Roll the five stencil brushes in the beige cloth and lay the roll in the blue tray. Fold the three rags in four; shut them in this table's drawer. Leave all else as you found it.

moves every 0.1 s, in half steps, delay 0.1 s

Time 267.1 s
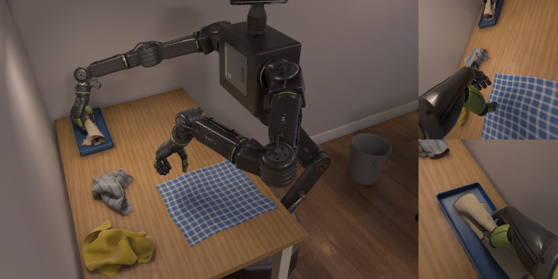C537 R361714559526596508445521419000t519545621i521569624m503548626r488553622l472554609e432646588 L465694463516599494593483467044t515483624i521423626m504424625r487423621l473421609e537642406

Re497494454
hold
hold
hold
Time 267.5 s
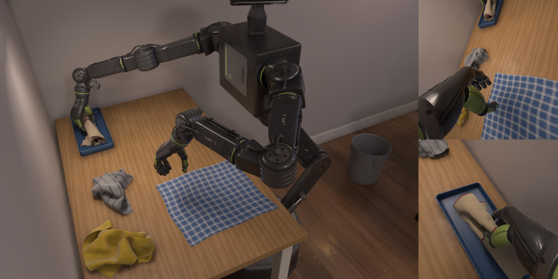C537 R361715559527596508445522419000t519545621i521569624m503548626r488553622l472554609e431644577 L465694463516599494593483467044t515483624i521423626m504424625r487423621l473421609e537642406

hold
hold
hold
hold
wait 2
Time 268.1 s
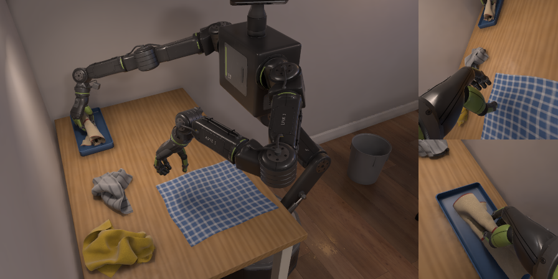C537 R361715559527596508445522419000t519545621i521569624m503548626r488553622l472554609e431644577 L465694463516599494593483467044t515483624i521423626m504424625r487423621l473421609e537642406

R498488501499500503500e501504553
R501480502498500505500e504508604
R511476506496500506500e508506609
R511468506493500509500e512502586
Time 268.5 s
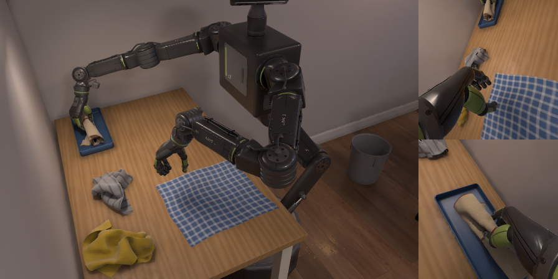C537 R361713559525596508445521419000t519545621i521569624m503547626r488553622l472554609e432645588 L465694463516599494593483467044t515483624i521423626m504424625r487423621l473421609e537642406

R512466504493500509500
R511464502493500509500
R511464502495500508500
R515464505495500508500
